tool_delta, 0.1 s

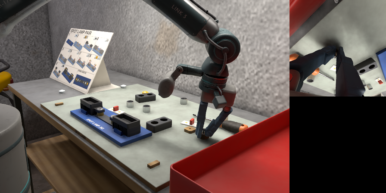R 162 327 700, -10 99 13, -97 -13 23, 7. Base. Camera 362, 0 30 95, 100 0 0

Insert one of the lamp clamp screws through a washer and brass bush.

R500500500500500500507 B500500500
